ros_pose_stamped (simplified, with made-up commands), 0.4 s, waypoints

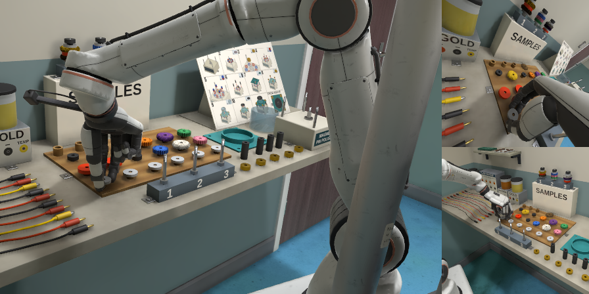R 523 313 22, 0 -1 -100, 83 -55 0, 25, tips 22 43 177, 34 90 178, 9 90 178, -14 57 92, -30 56 83. Base. Camera -360 558 463, 80 -49 -36, -49 -87 10
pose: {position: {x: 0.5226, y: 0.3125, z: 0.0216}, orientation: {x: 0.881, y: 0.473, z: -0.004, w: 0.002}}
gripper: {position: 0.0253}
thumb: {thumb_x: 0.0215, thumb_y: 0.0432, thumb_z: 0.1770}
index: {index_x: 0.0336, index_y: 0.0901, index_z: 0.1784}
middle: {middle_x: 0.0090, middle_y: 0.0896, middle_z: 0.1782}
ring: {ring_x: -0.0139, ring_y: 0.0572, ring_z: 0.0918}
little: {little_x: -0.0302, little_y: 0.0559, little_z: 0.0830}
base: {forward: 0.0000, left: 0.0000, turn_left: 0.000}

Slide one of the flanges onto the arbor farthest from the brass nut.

pose: {position: {x: 0.5203, y: 0.3079, z: 0.0512}, orientation: {x: 0.882, y: 0.472, z: -0.004, w: 0.002}}
gripper: {position: 0.0103}
thumb: {thumb_x: 0.0222, thumb_y: 0.0559, thumb_z: 0.1737}
index: {index_x: 0.0326, index_y: 0.0837, index_z: 0.1764}
middle: {middle_x: 0.0089, middle_y: 0.0831, middle_z: 0.1757}
ring: {ring_x: -0.0138, ring_y: 0.0575, ring_z: 0.0854}
little: {little_x: -0.0289, little_y: 0.0569, little_z: 0.0776}
base: {forward: -0.0004, left: 0.0002, turn_left: 0.000}
